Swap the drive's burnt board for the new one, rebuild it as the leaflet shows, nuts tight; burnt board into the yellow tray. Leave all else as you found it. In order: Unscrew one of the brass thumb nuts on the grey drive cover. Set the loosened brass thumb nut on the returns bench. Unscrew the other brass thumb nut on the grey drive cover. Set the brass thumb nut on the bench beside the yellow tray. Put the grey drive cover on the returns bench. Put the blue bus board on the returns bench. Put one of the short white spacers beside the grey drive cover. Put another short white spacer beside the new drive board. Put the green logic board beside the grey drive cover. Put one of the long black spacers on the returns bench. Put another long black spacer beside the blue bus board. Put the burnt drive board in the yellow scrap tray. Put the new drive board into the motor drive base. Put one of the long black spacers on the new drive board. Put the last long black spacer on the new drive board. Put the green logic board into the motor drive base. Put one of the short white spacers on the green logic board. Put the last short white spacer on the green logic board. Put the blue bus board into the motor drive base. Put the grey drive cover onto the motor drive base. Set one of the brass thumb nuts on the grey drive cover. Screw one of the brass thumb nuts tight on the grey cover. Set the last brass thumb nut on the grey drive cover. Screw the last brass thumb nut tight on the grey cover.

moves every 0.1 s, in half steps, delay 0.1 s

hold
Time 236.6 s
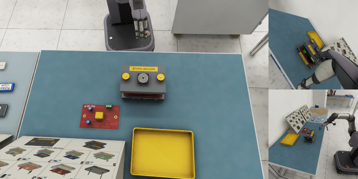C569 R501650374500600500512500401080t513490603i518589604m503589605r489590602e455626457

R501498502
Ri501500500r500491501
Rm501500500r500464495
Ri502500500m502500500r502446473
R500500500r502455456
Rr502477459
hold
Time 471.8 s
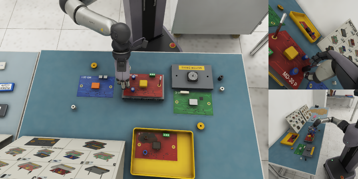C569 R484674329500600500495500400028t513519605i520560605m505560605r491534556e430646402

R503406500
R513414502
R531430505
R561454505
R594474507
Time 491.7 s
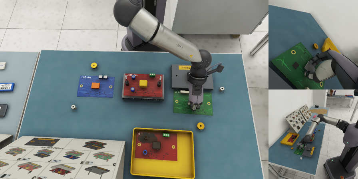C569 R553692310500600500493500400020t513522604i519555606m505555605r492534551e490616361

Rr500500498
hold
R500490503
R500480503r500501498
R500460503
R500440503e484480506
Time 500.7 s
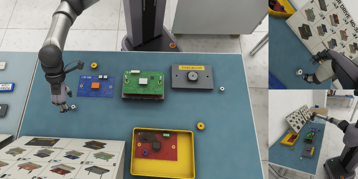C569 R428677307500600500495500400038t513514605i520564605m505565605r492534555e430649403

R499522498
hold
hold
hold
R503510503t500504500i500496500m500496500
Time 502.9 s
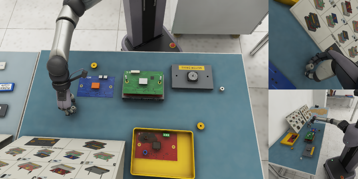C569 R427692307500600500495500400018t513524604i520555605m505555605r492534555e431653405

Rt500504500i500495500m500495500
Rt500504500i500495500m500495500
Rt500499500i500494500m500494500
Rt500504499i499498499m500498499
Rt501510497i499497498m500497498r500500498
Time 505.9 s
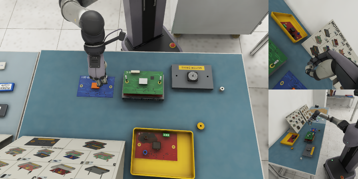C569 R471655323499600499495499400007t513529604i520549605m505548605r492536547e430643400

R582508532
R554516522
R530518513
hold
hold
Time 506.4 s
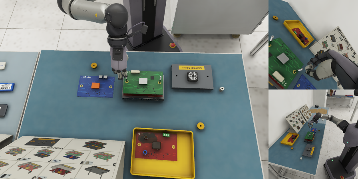C569 R484657329499600500494500400007t513529604i520549605m505548605r492536547e431640398

hold
hold
R502500499
R502504499
R502508499
R502510499
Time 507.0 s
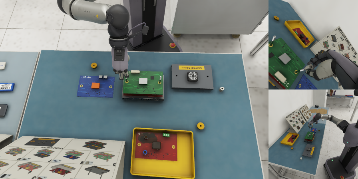C569 R484658329500600500495500400007t513529604i520549605m505548605r492536547e431641398

R500512500
R501512502
R501512502
R501512502
R503512500e500514503
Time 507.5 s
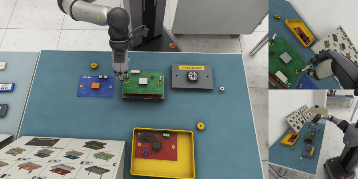C569 R484661329500600500495500400007t513529604i520548605m505548605r492536547e431641398

R503512500
R502514499i498492497m500495498
R500514500
R500514500
R500516500
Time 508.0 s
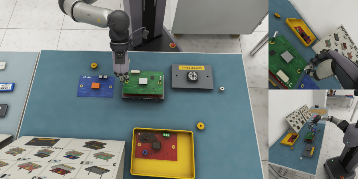C569 R484664329500600500495500400007t513528604i520548605m505548605r492536547e431644399

R502516499
R503514500
R503512500
R502510499
R502508499
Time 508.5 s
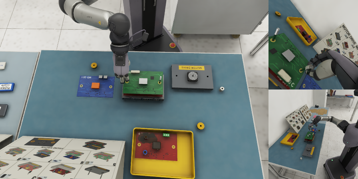C569 R484666329500600500495500400007t513528604i520548605m505548605r492536547e431644399

R500506500
hold
R502496499
hold
hold
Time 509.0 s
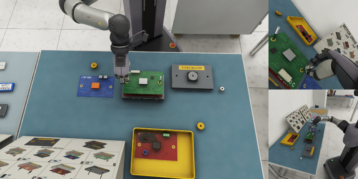C569 R484667329500600500495500400007t513528604i520548605m505548605r492536547e430644400

hold
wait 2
R501508502
R501518502
R501532502
R502538499
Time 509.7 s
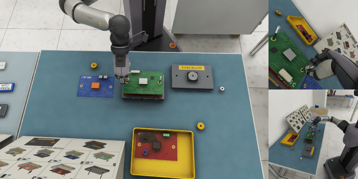C569 R484669329500600500495500400007t512528604i520548605m504548605r492536547e430645400

R502534499
R500526500
hold
hold
hold
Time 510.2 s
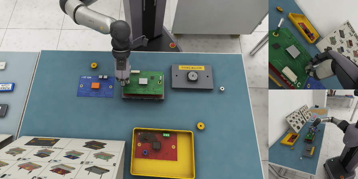C569 R484674329500600500495500400007t513528604i520548605m504548605r492536547e430646401

hold
Rt500513496
hold
Rt500507498i499496499m500498499
Rt501500500i500500501m500499500
Rt500499500i500502500m500502500
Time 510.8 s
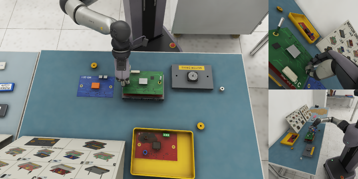C569 R484674329500600500495500400007t512528604i520548605m504548605r492536547e430646402

Rt500497500i500503500m500503500
Rt500497500i500504499m500504500
Rt500492500i500509500m500509500r500499502
Ri500509500m500509500r500499504
Rt500495500r500499504
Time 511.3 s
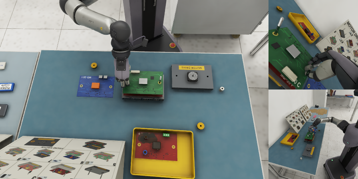C569 R484675328500600500495500400020t513522605i520555605m505554605r492535547e430646402

Rm501504500r500499505
Rr500499505
hold
Rr500500503
hold
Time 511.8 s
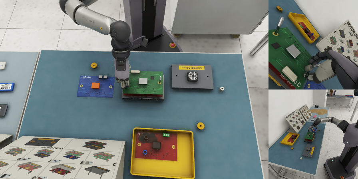C569 R484674328500600500495500400029t512518605i520560605m505560605r492534554e430646402

R503498500
R503492500
R503484500
R501468502
R501452502
R501438502
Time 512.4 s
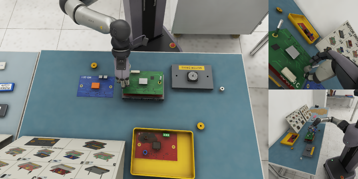C569 R484672328500600500495500400029t512518605i520560605m505560605r492534555e430646401

R501432502
R513434499
R531444499
R562460498
R595478496
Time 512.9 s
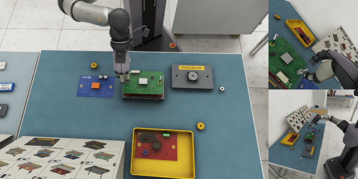C569 R487659328500600500495500400029t512518605i520560605m505560605r492534555e432638395

R621490495
R636496494
R643500496
R645500495
R645500495
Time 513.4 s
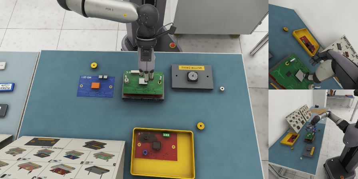C569 R509657327499600500495500400029t512518605i520560605m505560605r492534555e441619383

R648500495
R646500496
R646500496e635456453
R646502496e636472460
R646506496e637484468
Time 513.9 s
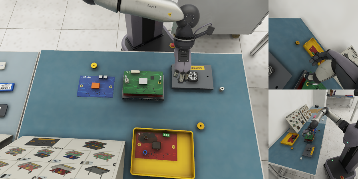C569 R538657326499600500494500400029t512518605i520560605m505560605r492534555e467602371

R646514496e638494475
R643524496e639506482
R636540497e635522487
R626560498499498498500
R606580500
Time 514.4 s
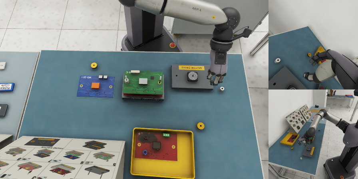C569 R570662325499600500495500400029t512518605i520560605m505560605r492534555e501603366

R581594498
R552592499
R528580499e537548494
R513558502
R504534502
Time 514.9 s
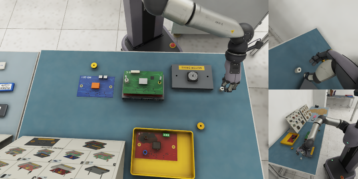C569 R583680324499600500495500400029t512518605i520560605m505560605r492534555e514613365

hold
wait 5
R500498503
hold
hold
R500510503
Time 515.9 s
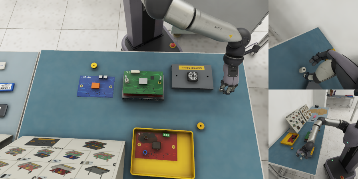C569 R584683324500600500495500400029t512518605i520560605m505560605r492534555e514614365

R500522503
R500536503
R501542502
R501538502
R500528500
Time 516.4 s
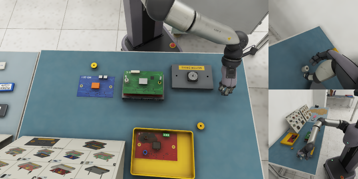C569 R584688324500600500495500400029t512518605i520560605m505560605r492534555e516616365

hold
hold
hold
hold
Rt500506500i500494500m500495500
hold
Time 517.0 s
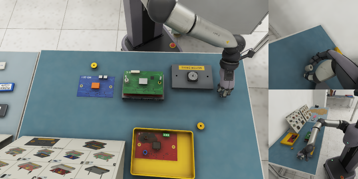C569 R584691324500600500495500400029t512518605i520560605m505560605r492534555e516618364

Ri500494500m500495500
Rt500505500i500494500m500495500
Rt500504500i500494500m500495500
Rt500505500i500494500m500495500
Rt500505500i500494500m500495500
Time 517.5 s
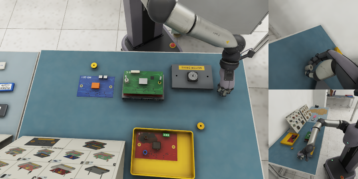C569 R584691324500600500495500400012t513526605i520551606m505552605r492534555e516618364

Rt500500499i500499500m500495500
Rt500502499i500498499m500499500
R500500503t501508498i499495498m500498499r500500499
Rt501513497i499493498m499497498r500500497
Rt501514496m499495497
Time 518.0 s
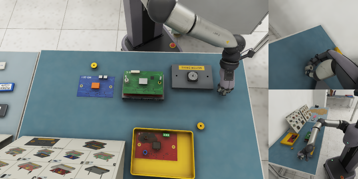C569 R584691324500600500495500400010t512526605i520549606m506549606r492534555e516618364

Ri498493498
Ri498493497r500500498
R501494502m500494498r500500498
R501486502t501512496i498492497r500500498
R498470501t502513496r500500498
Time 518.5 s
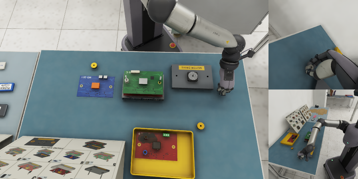C569 R584691324500600500495500400007t512529604i520548606m505549605r492534552e516618364

R497448503m500494497r500500498
R489424502r500500498e472464501
R476398503e456452501
R453386504
R430384506t501514495r500501499
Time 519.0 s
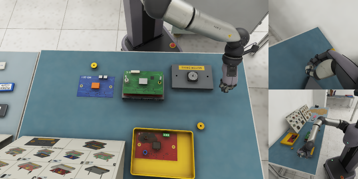C569 R582681324500600500495500400007t513529605i520548606m505549605r492534549e513612365

R410396507
R393412509e385454511
R379430508e373470513
R369446509t501513496r500501499e364484518
R363460508e362496525
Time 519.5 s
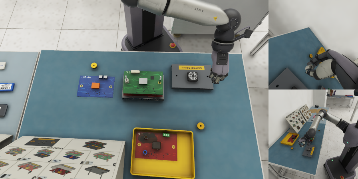C569 R564660325500600499495499400007t512529604i520548606m505549605r492535548e492601366

R362472510e362510531
R359482510e362526537
R359490510e364542542
R368496510
R383502510
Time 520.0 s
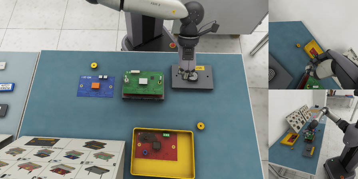C569 R532655326500600499495499400007t512529605i520548606m505549605r492536547e458605374

R412508509
R443516505
R470518502
hold
hold
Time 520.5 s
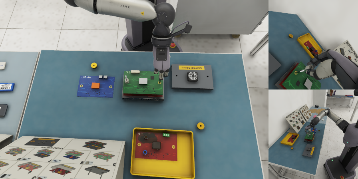C569 R518657327500600500495500400007t512529605i520548606m505549605r492536547e448612379

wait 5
R503500500
hold
hold
hold
hold
R503502503
R503506503
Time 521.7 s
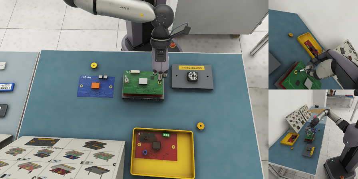C569 R517658327500600500495500400007t512529605i520548606m505549605r492536547e448613379

R503510503
R501512502
R501512502
R501512502
R501512502
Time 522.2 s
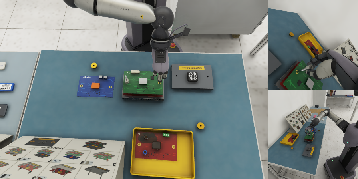C569 R518660327500600500495500400007t512529605i520548606m505549605r492536547e448613379

R501512502
R501514502
R501514502
R501514502
R501512502
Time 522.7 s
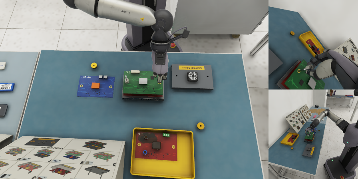C569 R518663327500600500495500400007t512529605i520548606m505549605r492536547e448614379

R501514502
R501514502
R501514502
R501512502
R501510502
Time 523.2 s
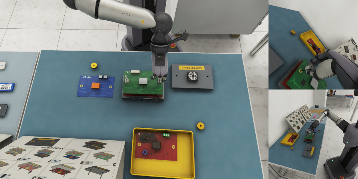C569 R518666327500600500495500400007t512529605i520548606m505549605r492536547e448615378

R501508502
hold
hold
R501500502
Rt500513496
hold
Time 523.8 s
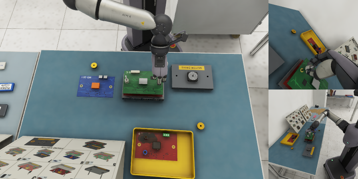C569 R518667327500600500495500400007t512529605i520548606m505549605r492536547e448615378

hold
R501508502
R501516502
R501528502
R501536502
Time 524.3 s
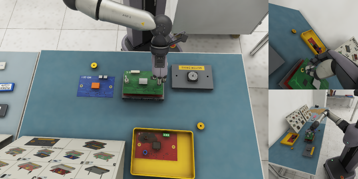C569 R518669327500600500495500400007t511529605i520547606m505549605r492536547e448615378

R501534502
R501524502
R501512502
hold
hold
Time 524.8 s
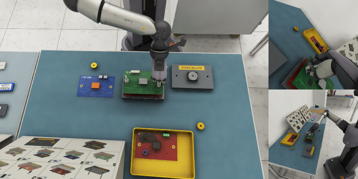C569 R518674327500600500495500400007t511529605i520547606m505549605r492536547e449616377

hold
Rt501510497i499494498m500495497
Rt500503499i500498499m500498499
Rt500499500i500501500m500501500
Rt500498500i500502500m500502500
Rt500497500i500504500m500504500
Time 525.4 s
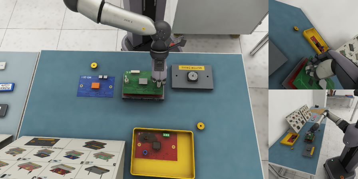C569 R518675327500600500495500400008t511528605i521548606m505550605r492536547e449616377

Rt500496500i500504500m500504500
Rt501489500i499514500m500512500r500499504
Rt501488500i499515500m500512500
Ri499512500r500499504
Rt501495500r500499505
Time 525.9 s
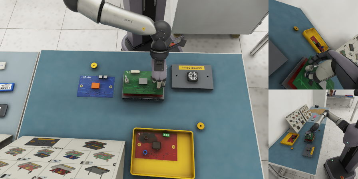C569 R518674327500600500495500400033t512517605i520562606m505562605r492535550e449616377

hold
Rr500499504
hold
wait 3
R501496502
R501488502
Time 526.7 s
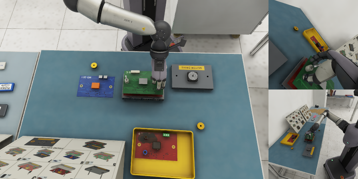C569 R518674327500600500495500400039t513513605i519565606m505565605r492534556e449616377

R501476502
R501460502
R501444502
R501434502
R498432501
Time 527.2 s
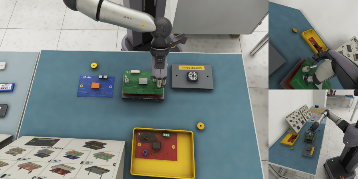C569 R518668327500600500495500400039t513513605i519565606m505565605r492534556e448614378

R484440503
R463452503
R430470506
R400484508
R382494508
